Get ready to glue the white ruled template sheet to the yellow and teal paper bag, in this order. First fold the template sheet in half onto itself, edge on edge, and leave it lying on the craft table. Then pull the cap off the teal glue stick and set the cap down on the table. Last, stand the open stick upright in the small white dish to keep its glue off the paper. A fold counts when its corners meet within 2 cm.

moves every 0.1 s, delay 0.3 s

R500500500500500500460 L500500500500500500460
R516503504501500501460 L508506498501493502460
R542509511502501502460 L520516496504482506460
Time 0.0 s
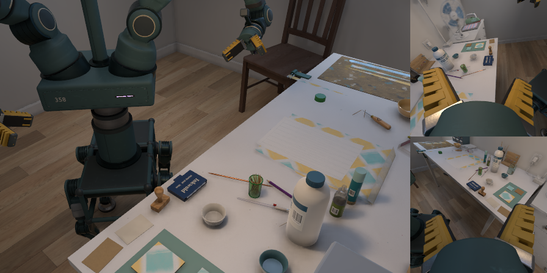C537 R391616418591542505517475405087e328532467 L529608504462533413421538549087e506518542

R562512516503501504500 L529524495505474509500
R567513518503502504460 L531526494506470510460
R565513517502502504460 L530526494506470509460
R563514516502502504465 L529525495506471509460
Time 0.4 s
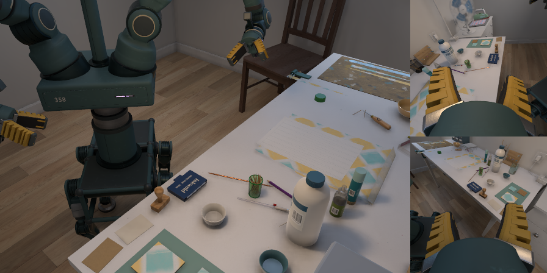C537 R402618420590543505517477404062e331532466 L534612503475534409413532537065e507520543

R565513517503502504500 L528526496506471509460
R564513517503502504500 L526527497506471509463
R564513517503502504500 L521527498506470509500
R565513517503502504500 L517528499506470509500
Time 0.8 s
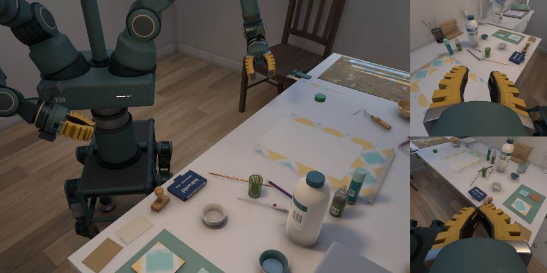C537 R429624427587548505516482403000e343535459 L546623501508540409402518499026e512524542

R566513516503502504500 L514530501506470509500
R566513516503502504500 L512531503506470509500
R564513516502502504500e550519495 L507535505506472509500
R564512516502502504500 L503542507505472509500
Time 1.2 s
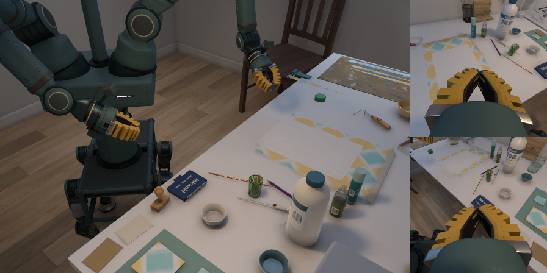C537 R456630435585553506515488402000e358541453 L555634500538550422409507460000e516527540

R566512516503502504500 L496549511504477507500e526534490
R566513515503502503500 L488551515503486505500
R565513516502502503500 L487538513502494502500
R565513516502502503500 L493518506
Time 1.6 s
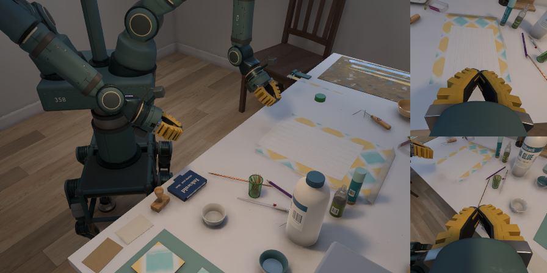C537 R483635442581558506513492401000e379549450 L557650502557562446431500427000e522534535

R564515518502502503500
R562519521502501503500
R556525526502501503500
R551531531
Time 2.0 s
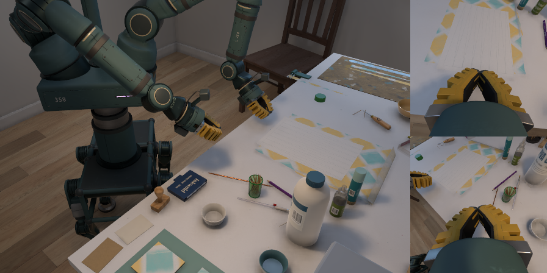C537 R510641449578562507511497401000e405555458 L553663506560564452438500422000e530547534

R545537535500501501500
R538540537500501500500
R526531530
R512515513
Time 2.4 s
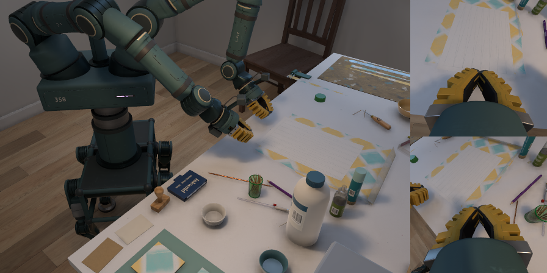C537 R533653461576564508511500401000e430567476 L553663506560564452438500422000e530547534

L500499500
hold
hold
R506509500 L505506496
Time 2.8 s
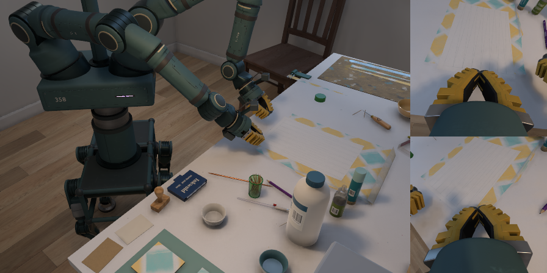C537 R542663471576564508510500400000e439580485 L553663506560564452438500422000e530547534

R515522501 L513514488500499500500
R516529503 L516520486
R510525502 L513521488
R503514500 L507517494
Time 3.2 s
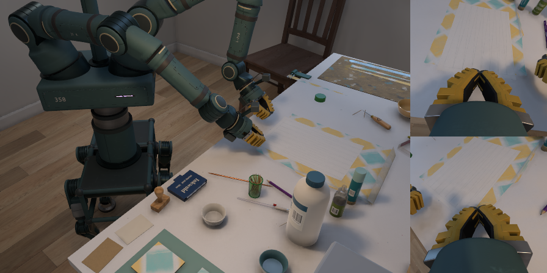C537 R543665471576564508510500400000e440582486 L555664505560564452438500422000e531548534

L502513497
R500501500 L501510500
hold
hold
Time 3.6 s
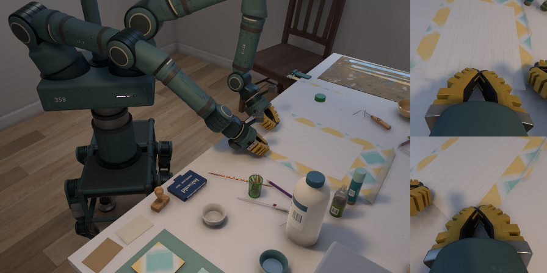C537 R547674471576564508510500401000e443596491 L560672501560564453438500421000e534556530

hold
L497502503
L493502506
L487502510
L483502514
